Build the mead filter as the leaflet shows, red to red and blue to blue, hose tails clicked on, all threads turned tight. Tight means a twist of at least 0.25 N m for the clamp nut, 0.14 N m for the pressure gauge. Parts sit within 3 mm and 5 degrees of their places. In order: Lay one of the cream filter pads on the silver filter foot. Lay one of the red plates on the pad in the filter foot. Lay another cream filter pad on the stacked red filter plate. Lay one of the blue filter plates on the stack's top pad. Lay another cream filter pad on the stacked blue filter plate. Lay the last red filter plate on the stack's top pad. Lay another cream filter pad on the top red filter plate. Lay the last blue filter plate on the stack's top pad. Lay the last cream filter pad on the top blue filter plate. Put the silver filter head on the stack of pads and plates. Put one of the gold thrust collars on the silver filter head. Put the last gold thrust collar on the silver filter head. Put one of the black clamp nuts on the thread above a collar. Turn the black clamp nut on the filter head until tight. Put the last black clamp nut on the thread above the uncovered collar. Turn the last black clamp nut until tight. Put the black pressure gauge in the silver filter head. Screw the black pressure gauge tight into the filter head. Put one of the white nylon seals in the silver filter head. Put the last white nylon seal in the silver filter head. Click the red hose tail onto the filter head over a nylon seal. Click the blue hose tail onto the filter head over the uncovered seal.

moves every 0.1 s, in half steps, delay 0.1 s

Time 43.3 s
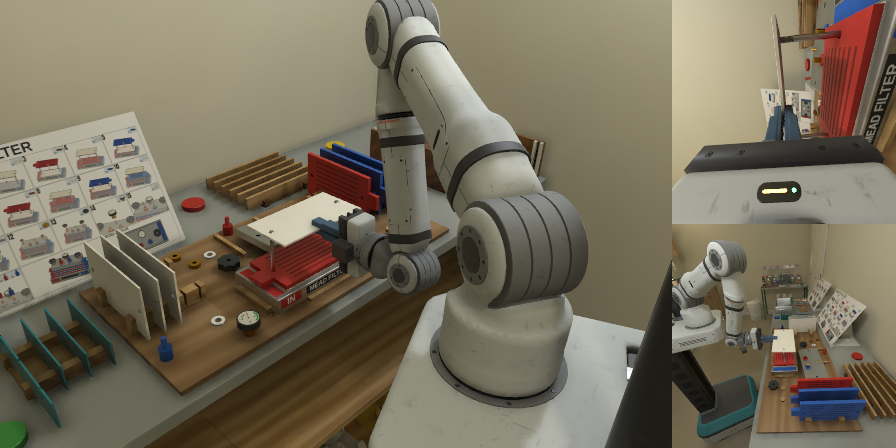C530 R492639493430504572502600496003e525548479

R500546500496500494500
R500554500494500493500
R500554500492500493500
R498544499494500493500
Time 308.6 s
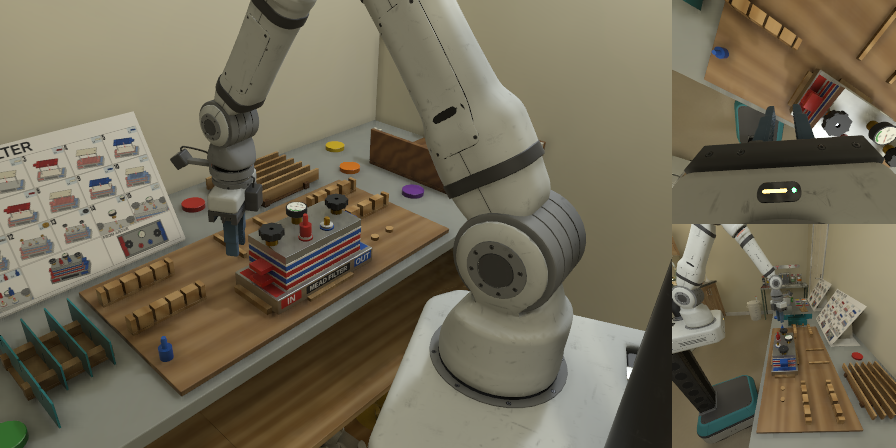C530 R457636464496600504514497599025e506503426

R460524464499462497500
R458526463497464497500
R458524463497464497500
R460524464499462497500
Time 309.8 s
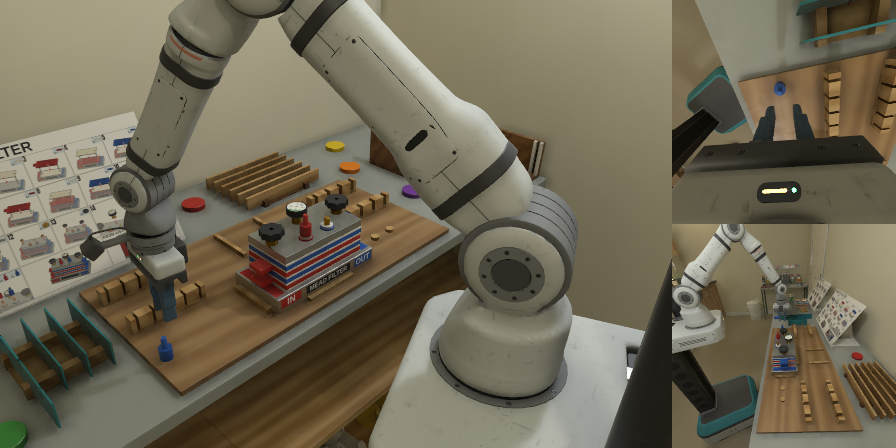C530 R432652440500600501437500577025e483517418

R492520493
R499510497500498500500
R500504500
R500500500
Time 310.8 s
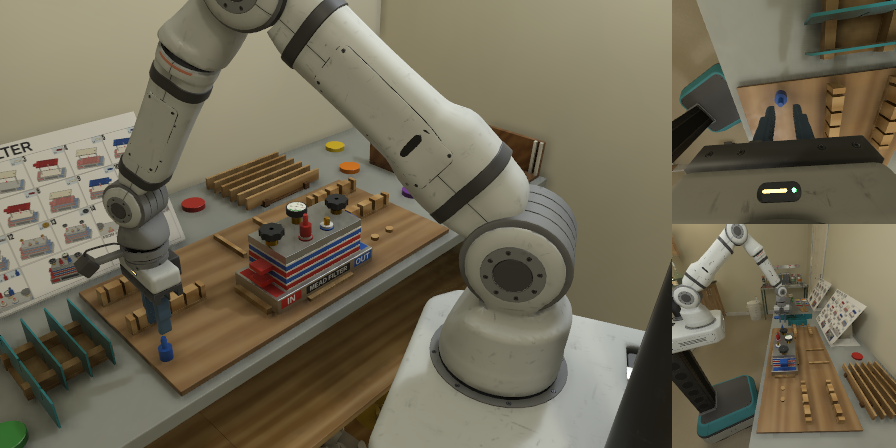C530 R430657438500600501433500574025e480521418

R504534495
R501536496
R501532498
R501522498
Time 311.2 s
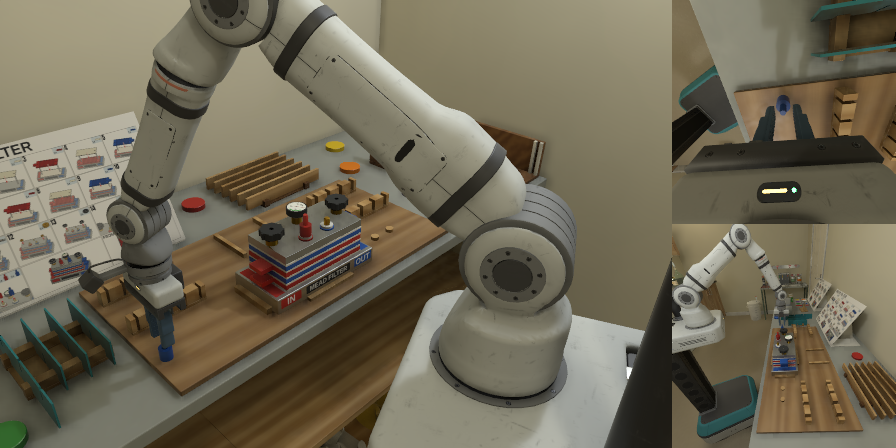C530 R431664437500600500433501574025e477525419

R500512500
hold
hold
R500500500500500500475
hold
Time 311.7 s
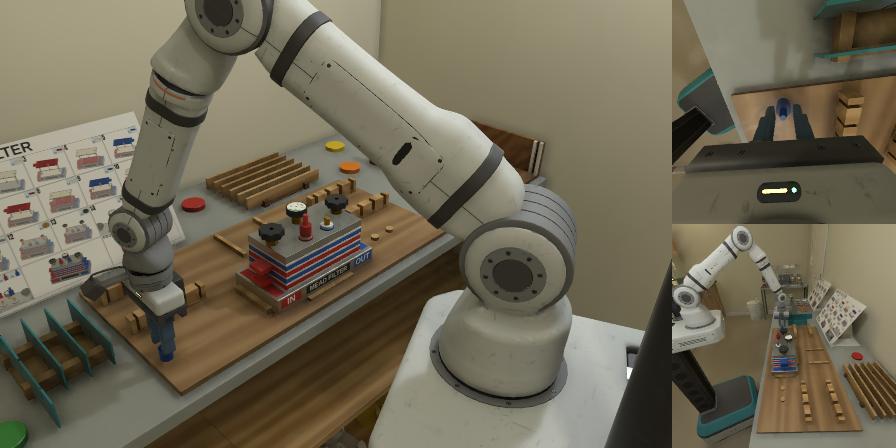C530 R431666437500600500433500574025e475527420

hold
hold
hold
hold
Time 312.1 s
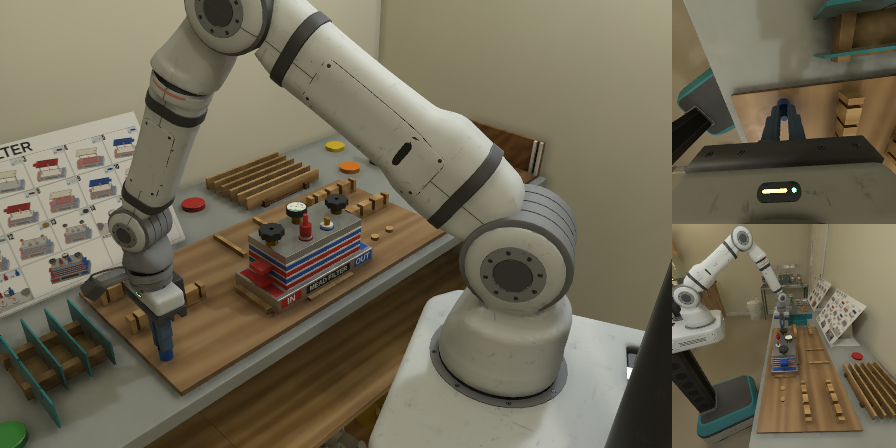C530 R431666437501600500433501574010e475527420

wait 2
R500490500
R502478501
R509456505
R518440513500504500500
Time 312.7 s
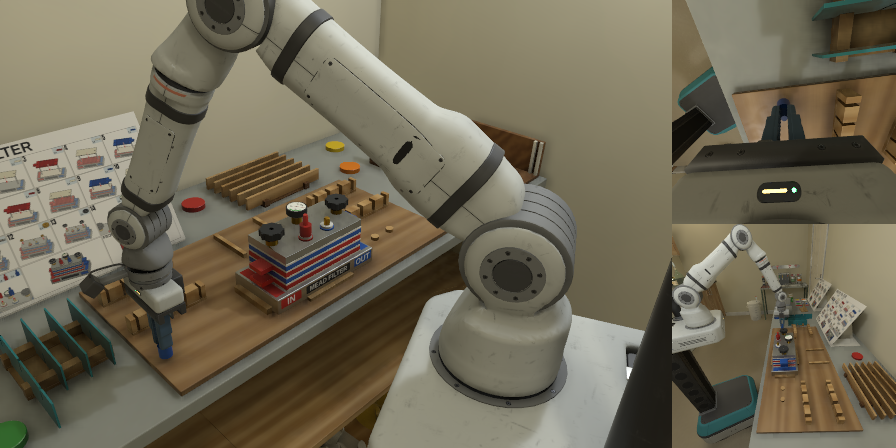C530 R431664437500600500433500574009e476526419

R540436530500510500500
R560438546500516500500
R571440555500520500500
R574440558500520500500
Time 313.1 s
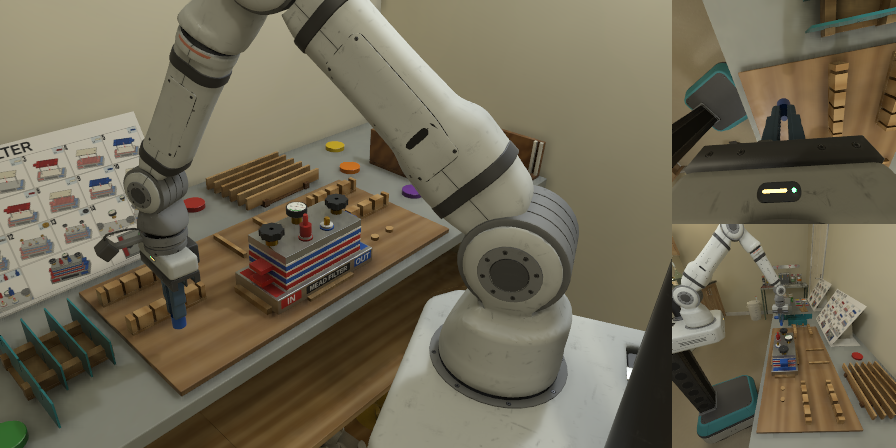C530 R438651444500600500438500578009e486515421

R574442560500522500500
R573444562501522498500
R574446564501522498500
R573448566501524498500
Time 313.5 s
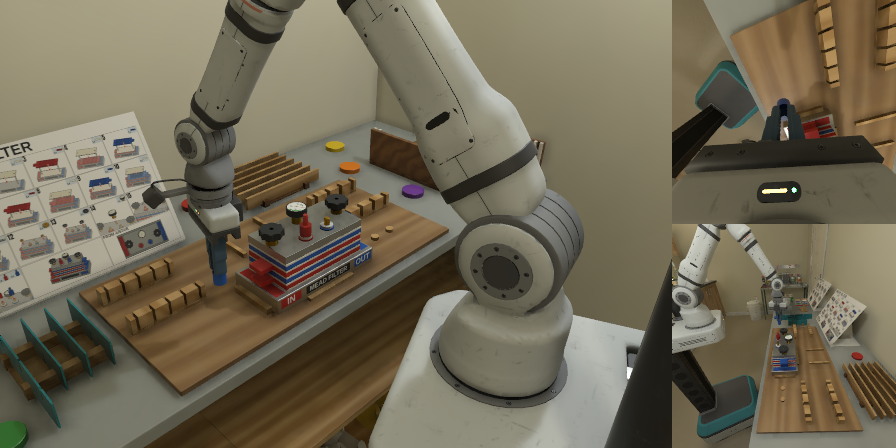C530 R454638457499600500452500587009e501505424

R573452566501526498500
R573454566501526498500
R574458569500526500500
R576462571500526500500
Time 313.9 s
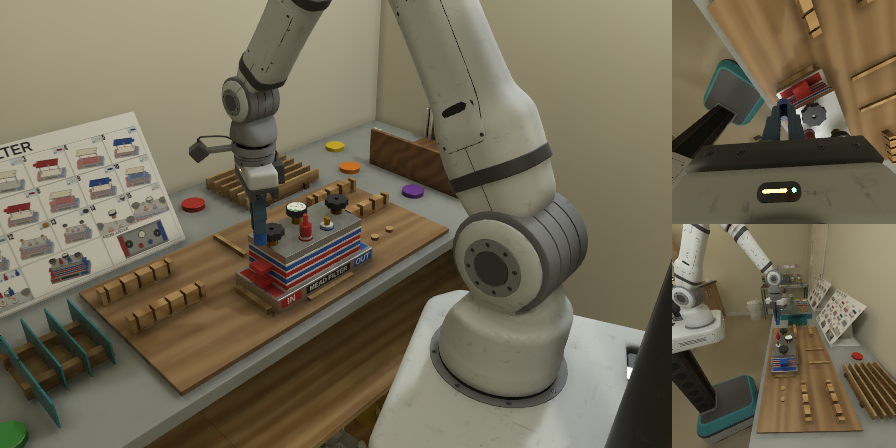C530 R470628471500600500469500595009e515499426

R577472574501526498500
R574482575501526498500
R570504576501524498500
R562524573501522498500
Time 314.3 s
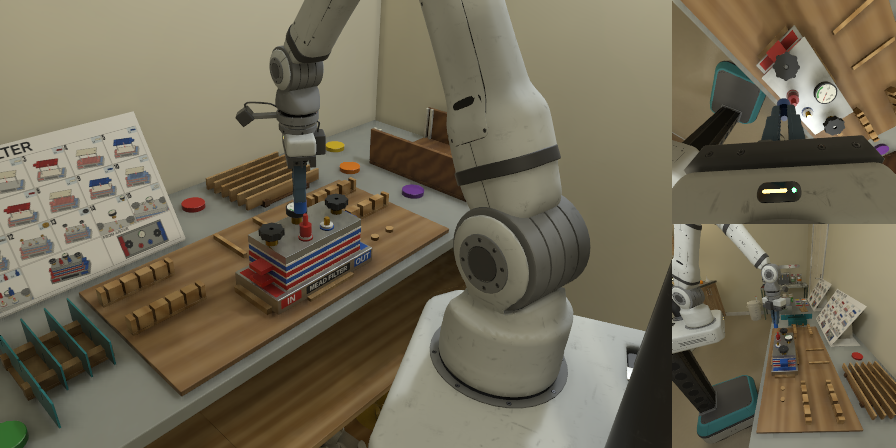C530 R487621487500600500488500599009e524498430

R543542555503516499500
R526548533502510501500
R510534514
R502516505
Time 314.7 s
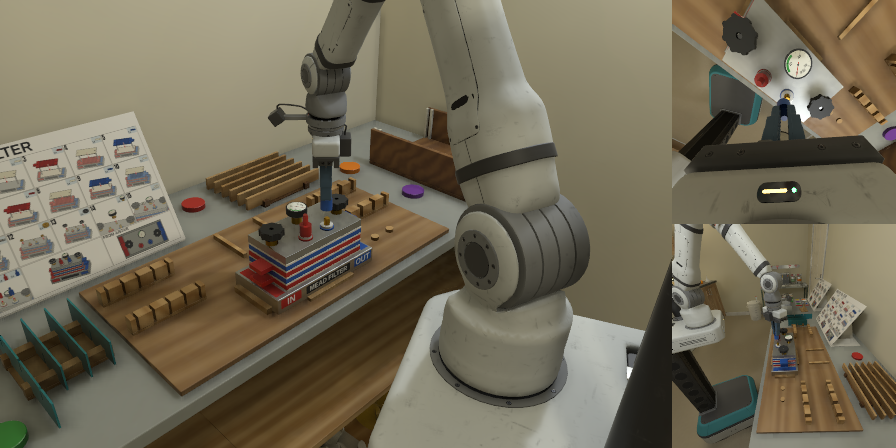C530 R497629499500600500501500600009e526503440

hold
hold
hold
hold
hold
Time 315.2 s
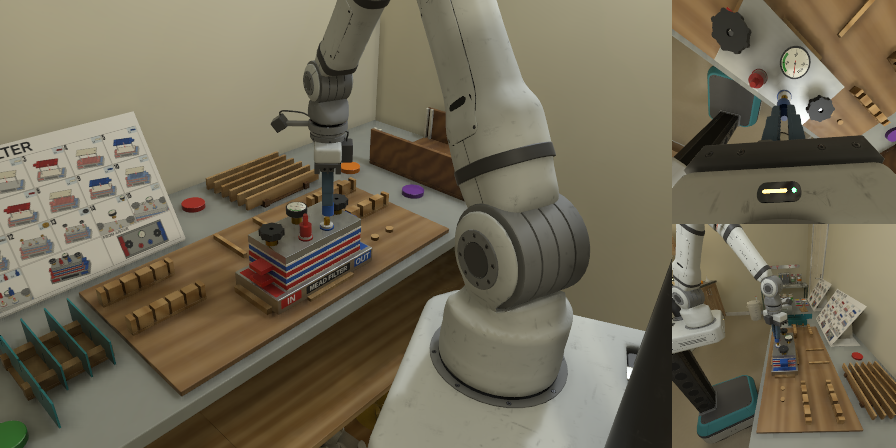C530 R498631499500600500501500600009e526504442

R497502501
R497506501
R497512501
R499516502
R499512502
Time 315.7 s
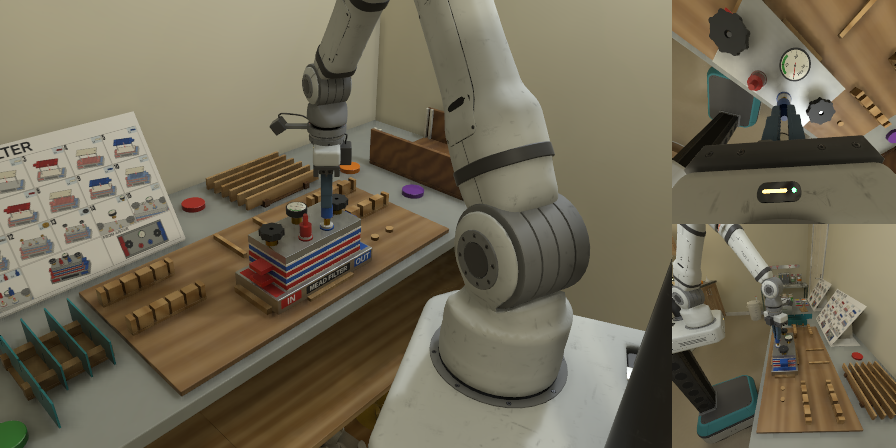C530 R497633499500600500501500600009e525504443

R500508500
hold
hold
hold
